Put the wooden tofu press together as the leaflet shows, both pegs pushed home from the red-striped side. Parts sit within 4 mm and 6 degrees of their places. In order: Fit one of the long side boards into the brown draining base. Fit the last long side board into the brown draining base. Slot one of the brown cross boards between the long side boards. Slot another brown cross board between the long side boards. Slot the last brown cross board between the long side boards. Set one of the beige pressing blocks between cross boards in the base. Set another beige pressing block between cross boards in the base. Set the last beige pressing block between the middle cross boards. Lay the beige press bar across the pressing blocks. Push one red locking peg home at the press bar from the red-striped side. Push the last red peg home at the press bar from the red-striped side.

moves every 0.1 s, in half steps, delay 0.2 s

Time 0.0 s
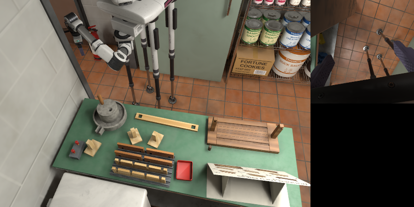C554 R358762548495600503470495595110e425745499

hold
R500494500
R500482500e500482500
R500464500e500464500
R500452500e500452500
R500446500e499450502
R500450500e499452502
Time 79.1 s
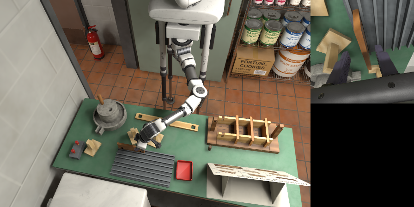C554 R456807393456589509480500402046e543768451

R492518502501498503500
R482536502501498506500
R478544505
R481540504499500502500
R483534503e493514500
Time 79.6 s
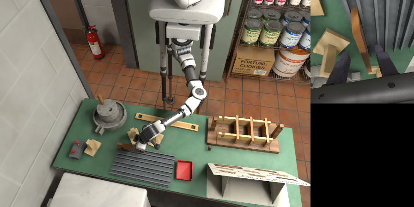C554 R453812393454588509480500402046e543771451

R486528503e493510500
R492516502e496506499
Re500502500
hold
hold
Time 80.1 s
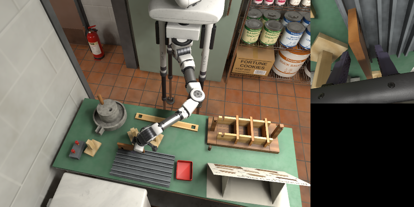C554 R449819394454588509480500402046e541775451

R498500499500500500460
R498500499500500500460
R500500500500500500460
hold
R500500500500500500460
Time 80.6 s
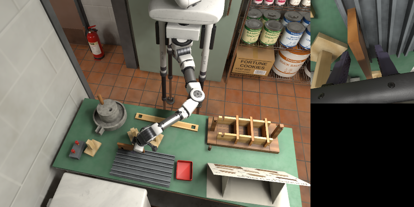C554 R449819394454588509480499402046e540775451

hold
hold
hold
R500496500
R500476500500498500500
R500450500500496500500
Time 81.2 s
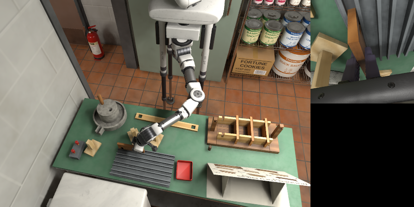C554 R449819394454588509480500402011e540775451

R500418500500488500500e507458500
R503398499500480500500e514444500
R524398504500474500500e537444510
R552414512500468500500e563458517
R581438519502468501500e590470530
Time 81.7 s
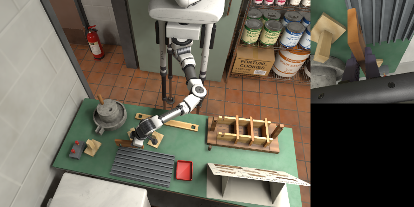C554 R451798394453588502494499400011e544764451

R599462527502468501500e605478540
R607480530502468501500e609490550
R608482528500470500500
R610484529501470498500
R610482529503470499500e586494562
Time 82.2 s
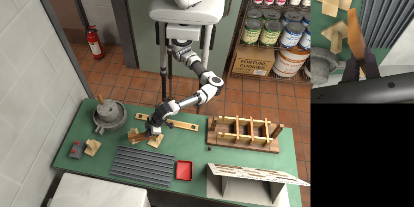C554 R473788400454588490521500402011e565759459

R611482532503470499500e585488570
R611482532501470498500e579492573
R612482530500468500500e573492579
R610482529500468500500e568492583
R612482530501470498500e559492582
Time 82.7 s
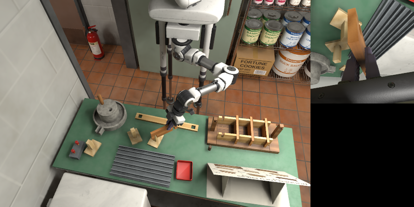C554 R502783408459589478547500412011e588757476

R612480530501470498500e552492582
R612482530503470499500e546494583
R611482532502468501500e541498584
R611480532500468500500e534500582
R611480532501470498500e528494581
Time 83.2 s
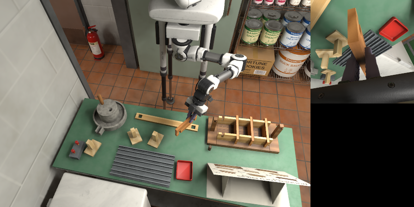C554 R532778417467589468571500429011e604755499

R611480532501470498500e524494580
R611482532501468498500e519496577
R612482530500468500500e516500575
R609486531501468498500e512500570
R600510530501468498500e508504565
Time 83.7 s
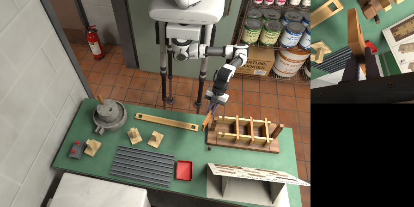C554 R564773426479589459589500455011e612755524

R584540524501466498500e507516559
R553572513500470500500e505528547
R521588504500476500500
R504578501500484500500
R500552500499490497500
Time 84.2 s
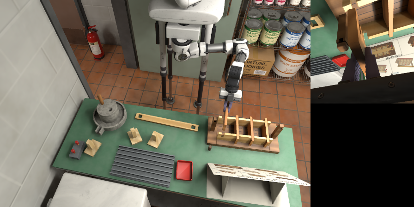C554 R582783431491589456598500479011e614758537

R499524502
R499506502500498500500
R500500500
hold
hold
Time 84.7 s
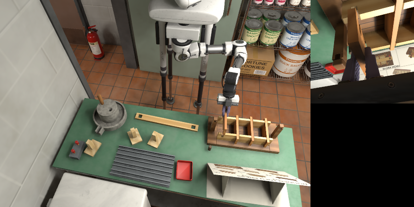C554 R582792431494590456599500486011e614764539

R499508494499500502500
R499518490498502503500
R500520493
R501516498
R500514500e501500506
R500514500
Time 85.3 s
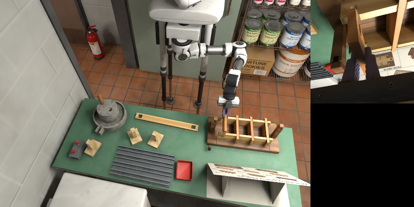C554 R582796430492589455599501485011e614767538

R500518500
R500526500
R500534500
R500542500
R500546500
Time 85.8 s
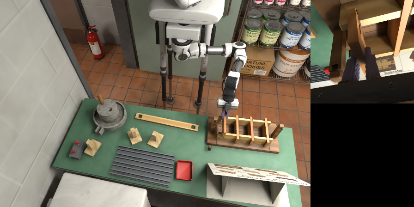C554 R582800430493589455599501485011e614768539

R499544502
R499536502e498518506
R500528500e500510507
R500520500
R502514501
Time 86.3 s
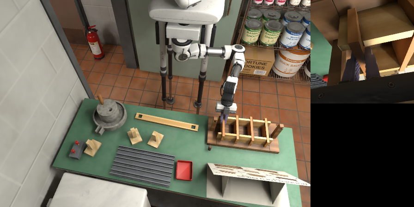C554 R582812430492589455599501485011e614775540

R502508501
R500504500500500500500
R500504500
hold
R500504500502500501529
hold
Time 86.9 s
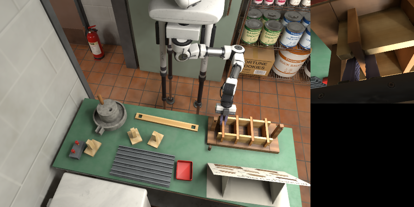C554 R583814430492589454599501485011e614776541

hold
hold
hold
hold
hold
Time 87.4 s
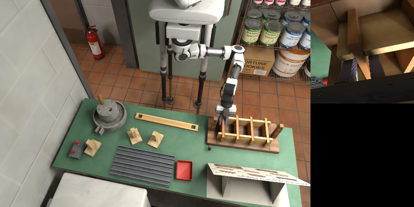C554 R583814430492589455599501485028e614776541

hold
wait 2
R502478511500500500514
R503454521
R503430524e502462518
R502412518500502500500e502448508
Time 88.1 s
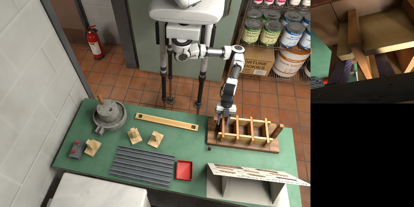C554 R583813430492589455599502485040e614776541

R501400510500504500500e502446497
R490400501500506500500
R459418493501508498500
R428442486501510498500e497454453
R407474482501510498500e496464447
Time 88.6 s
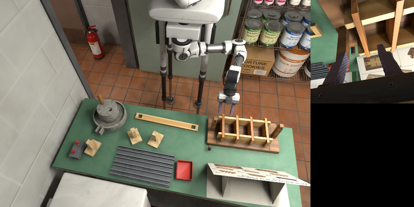C554 R582790435491589455598501483054e614764542

R398498481500508500500e493476441
R395514481502508501500e493482438
R395520481502508501500e488484430
R396522480500508500500e484486425
R395524481500508500500e479486422
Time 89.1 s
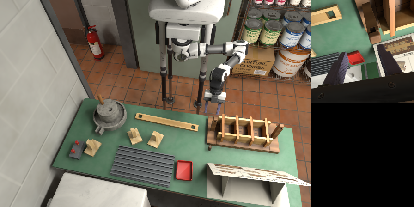C554 R556784430488590457597500474054e612754524

R397522482500506500500e474486419
R397522482500506500500e468488414
R395522481500508500500e463488414
R395524481500508500500e458488415
R397522482500508500500e451490415
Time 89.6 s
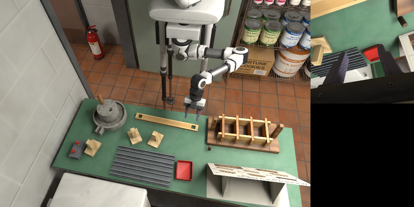C554 R531790425486590459595500469054e607751506

R397522482500508500500e444496413
R397522482500508500500e438494416
R398522481500508500500
R402522481500506500500
R410520484500506500500
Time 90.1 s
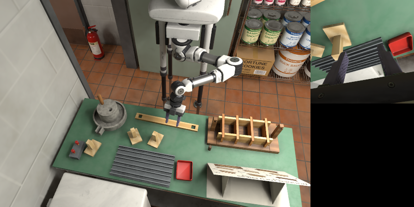C554 R503796420484590461593500462054e593748483

R433514489e450502455
R456510495500504500500e467496474
R478504497
hold
hold
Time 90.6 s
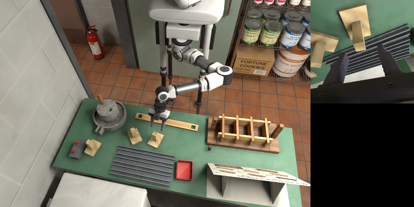C554 R483801417482591462591500458054e578749469

hold
R498520492499500502500
R494540484498500503500
R492548480
R492544480
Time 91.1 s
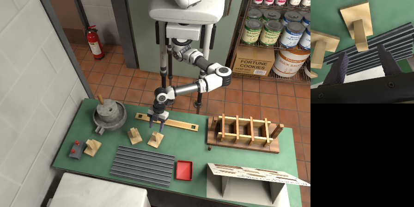C554 R482804415482590462590500457054e577750468

R492536483e488514490
R493530488
R497516493
hold
R500500500
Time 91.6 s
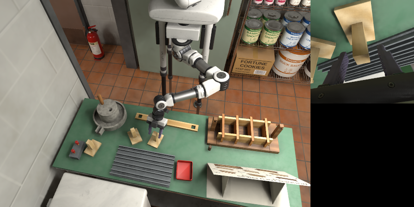C554 R480814411481590461591501457054e575756465

hold
R500500500502500501460
R500500500502500501460
R500500500500500500460
R500500500500500500460
R500500500500500500463
hold
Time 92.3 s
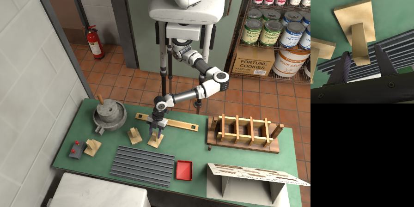C554 R480814411480590462591502458037e575756465

R500496500
R500472500
R506448499500498500500
R535434494499496497500e518464519
R567436489501494496500e533460534
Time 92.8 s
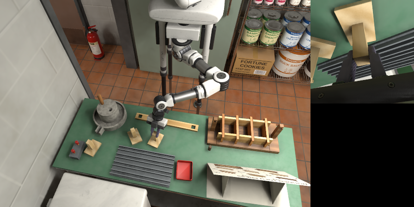C554 R480812411480590462590502457023e575756465

R592448484502494497500e549472546
R604464480502494497500
R611474480502494497500
R613478481502494494500e550498552
R611480480502494494500e544494550
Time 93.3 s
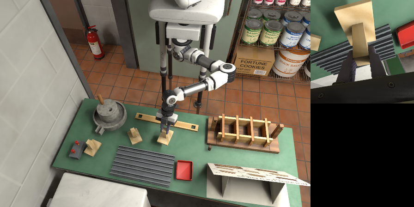C554 R501797407485591462593499462023e587749477

R611478480501494496500e539494550
R614480484502494497500e536498550
R614480486502494497500e531498547
R612478490501494496500e528498545
R611478494501494496500e527496546
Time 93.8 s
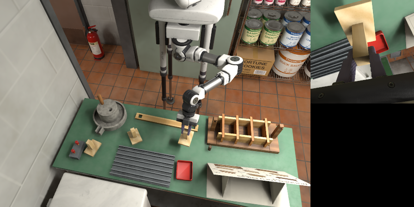C554 R528792403490592462594496466023e596748488

R614478498502494497500e524496544
R614478501503494495500e522498543
R614478505502494494500e520500542
R612480509501494496500e519500544
R611478513501494496500e516496541
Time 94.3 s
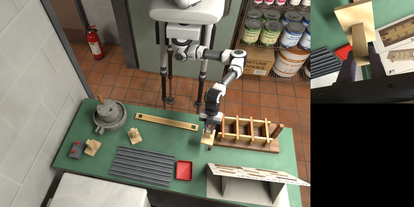C554 R558786402495593463596494471023e603748500

R612478516502494497500e514494538
R612478519502494497500e512494537
R613478521501494496500e511498534
R612478523501494496500e509498530
R611480525503494495500e506494528
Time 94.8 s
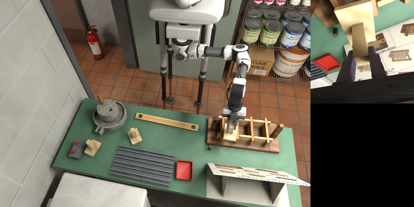C554 R591780406500593464597490476023e608747513

R609484526503494495500e504492527
R608490525501494496500e505498518
R602506524501492496500e506506520
R588526519502494494500e506514513
R556538513501496496500e507520507
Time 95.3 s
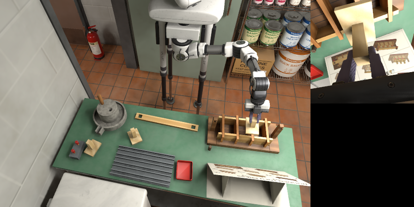C554 R620776412506594465597487482023e610747519

R524538504501496498500e504518508
R504522501501498498500
hold
hold
R500500500
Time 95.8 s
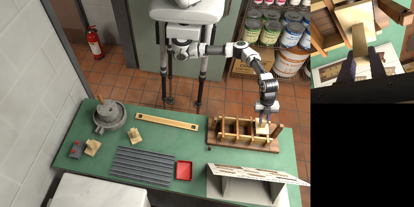C554 R630783415509594466598485485023e611750520

R500502500
R499510502497502501500
R497516501496502502500
R497520501496502502500
R498520499
R497514498
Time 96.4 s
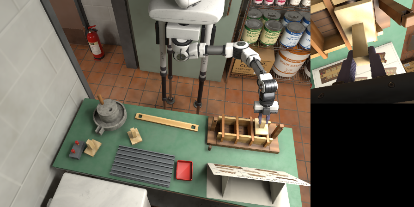C554 R630785415508593465598485484023e611752521

R493508496499500502500
R500506500496500509500
R511510505491500518500
R516516508489500524500
R514522507489500524500
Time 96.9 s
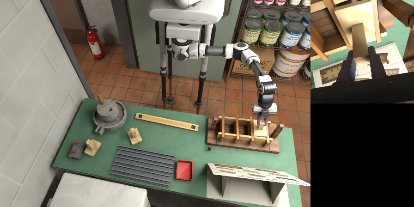C554 R629789415504593462598489484023e612757523

R510530507493500514500
R505538503e502518511
R502544501
R500546500
R500544500
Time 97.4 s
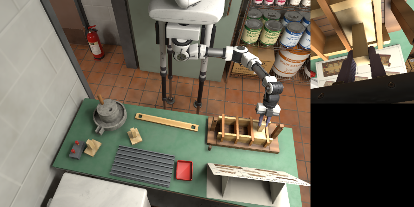C554 R632796416492589456599501484023e613764525

R502538501
R501526503
R499516502
R500506500
hold
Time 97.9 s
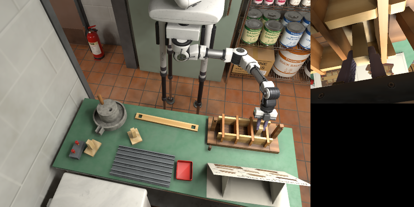C554 R632806416492590456599501484023e613769526

hold
R500502500500500500525
hold
hold
hold
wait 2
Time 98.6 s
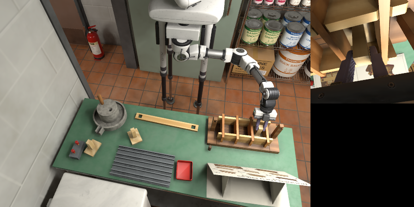C554 R632807416492590456599501484035e613770527

hold
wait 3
R501486506
R503470514
R504456519e503474514
R503454521e502474516
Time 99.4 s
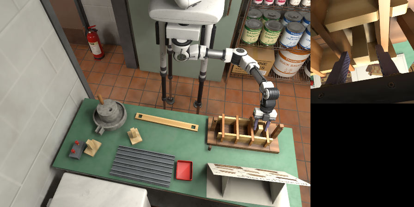C554 R632806416492590456599501484048e613770527

R503460514e501478510
R502472508
R501486503
R502496501
hold
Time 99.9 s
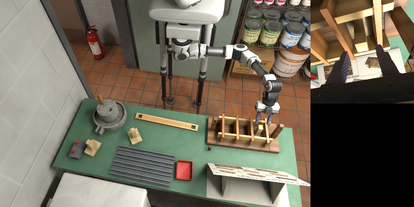C554 R633795421492589456599501484048e614764530

hold
hold
B501496500
B504489500
B507482500
B509475500
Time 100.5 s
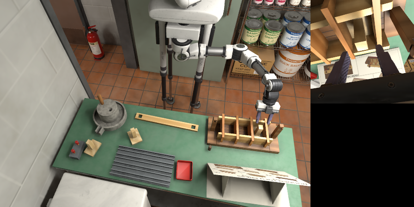C554 R633795421492590456599501484048e613764530

B510469500
B512465500
B513462500
R498500499 B514460500
B514460500
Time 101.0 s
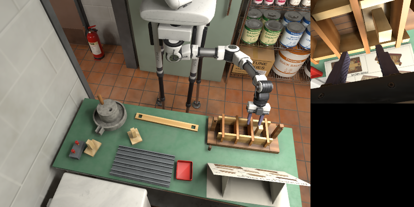C554 R619795419492589456599501484048e599764528

B513461500
B512464500
B511469500
B509474500
B507481500
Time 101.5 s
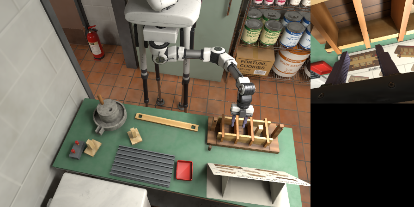C554 R596795416492590456599501484048e577764525

B504488500
hold
hold
hold
hold
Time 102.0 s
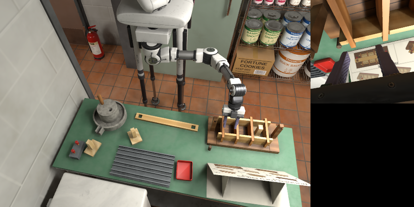C554 R587795414492590456599501484048e568764523

hold
R487482501502496501506
R470466502503492499500
R438468503503490499500
R411482504504488501500e500474512
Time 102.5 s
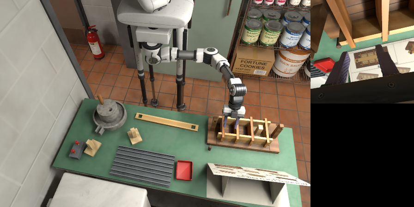C554 R587794414492590456599502485048e568763523

R397496504506488502500
R394504505507488500500
R394508505504488501500e498484499
R394508505504488501500e497478491
R396508506504488501500e496482481
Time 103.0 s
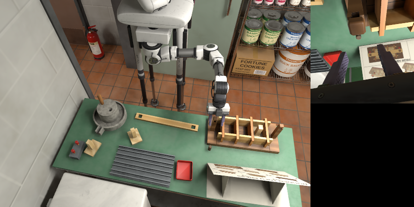C554 R561790415497592461600502497054e567757525

R394510505506488502500e496484473
R394510505506488502500e493478467
R395510503504488501500e490476460
R394510505504488501500e487476453
R392508504504488501500e484476444
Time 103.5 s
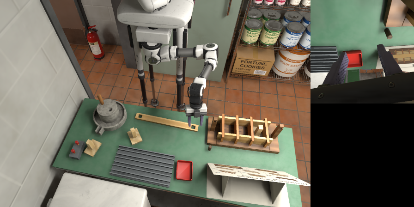C554 R536792417501593464600502508054e566752520

R394508505505488503500e480478439
R394508505505488503500e477476437
R394510505504488501500e469478427
R392510504504488501500e464476424
R392510504504488501500
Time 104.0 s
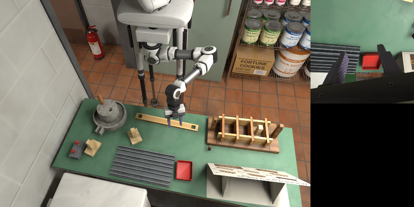C554 R505795418504595470598502520054e560744501

R394508505504488501500
R394508505504488501500e446484419
R394508505506488502500e437482421
R392508504503488502500e432486422
R394510505503488502500e427490426
